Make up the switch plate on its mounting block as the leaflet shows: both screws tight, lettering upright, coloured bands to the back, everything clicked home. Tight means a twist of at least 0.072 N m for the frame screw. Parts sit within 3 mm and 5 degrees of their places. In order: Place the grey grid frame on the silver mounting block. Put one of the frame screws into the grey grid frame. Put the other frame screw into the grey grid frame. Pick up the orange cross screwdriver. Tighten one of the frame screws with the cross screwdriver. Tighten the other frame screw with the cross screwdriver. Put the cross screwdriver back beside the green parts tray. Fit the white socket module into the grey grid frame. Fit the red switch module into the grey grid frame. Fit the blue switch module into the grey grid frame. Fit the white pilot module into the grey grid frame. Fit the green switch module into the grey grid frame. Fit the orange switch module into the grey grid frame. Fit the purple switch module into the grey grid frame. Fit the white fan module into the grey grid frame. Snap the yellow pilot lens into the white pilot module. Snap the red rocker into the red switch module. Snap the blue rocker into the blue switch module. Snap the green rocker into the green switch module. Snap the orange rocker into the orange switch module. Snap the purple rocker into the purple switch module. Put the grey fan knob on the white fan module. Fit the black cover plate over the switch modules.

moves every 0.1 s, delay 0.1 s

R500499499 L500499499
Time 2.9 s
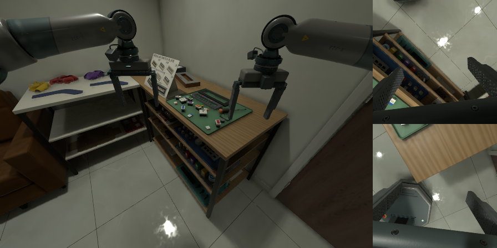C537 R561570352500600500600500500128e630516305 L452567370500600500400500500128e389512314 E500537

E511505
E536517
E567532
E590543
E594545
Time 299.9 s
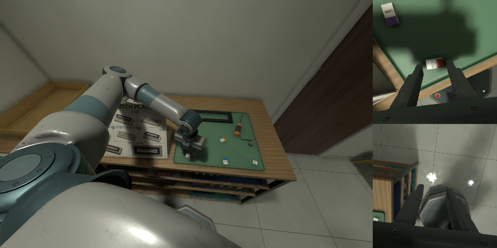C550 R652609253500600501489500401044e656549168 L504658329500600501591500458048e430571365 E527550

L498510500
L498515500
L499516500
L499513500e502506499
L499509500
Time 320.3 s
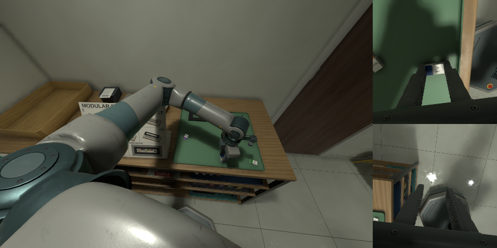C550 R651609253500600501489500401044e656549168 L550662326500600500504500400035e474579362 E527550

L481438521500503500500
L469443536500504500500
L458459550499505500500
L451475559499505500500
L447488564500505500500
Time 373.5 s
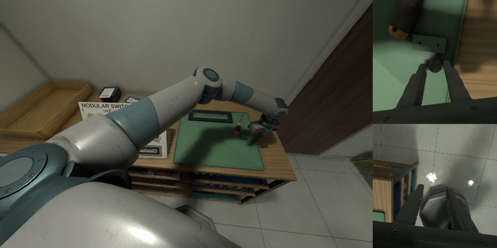C550 R651609253500600501489500401044e656549168 L595660349500600500598500517035e515563345 E527550

hold
hold
hold
L498499500500500500465
hold
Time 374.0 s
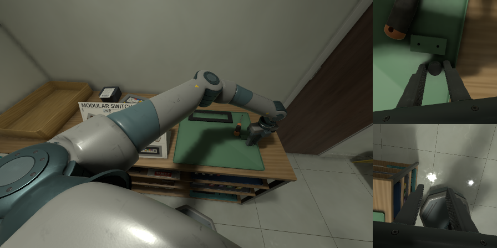C550 R651609253500600501489500401044e656549168 L595663349500600500599500517035e515565344 E527550

hold
L499499499
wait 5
L499499499
hold
hold
L499489499
L498476499500499500500
L495455501500496500500e493468508
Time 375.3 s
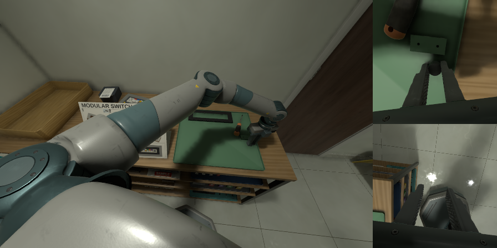C550 R651609253500600501489500401044e656549168 L595663349499600500599500517024e515565344 E527550

L488439505500492500500
L472436512500489500500
L454442520499487500500
L437459527499486500500
L426475532499485500500
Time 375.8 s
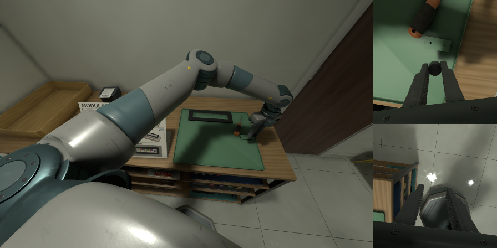C550 R651609253499600501489501401044e656549168 L589643352500600501596500527024e507549351 E527550

L420489535499485500500
L418496536499485501500
L418498536499485501500
L418499536500485501500e429490518
L418499536500485501500
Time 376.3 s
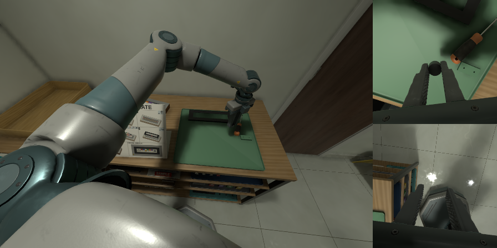C550 R651609253500600501489501401044e656549168 L560637365500600500589500545024e479542364 E527550

L418499536500485500500
L417500536500485500500
L417499537500485500500
L418499537500485501500
L418499536500485501500e432499495
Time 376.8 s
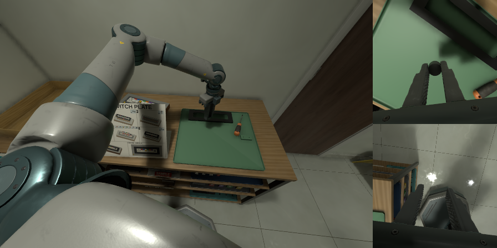C550 R651608253499600501489501401044e656549167 L529637379500600500578500562024e450539368 E527550

L419499536500485501500e435500492
L418500536500485500500e436500489
L418500536500485500500
L418499537500485500500
L418500536500485501500
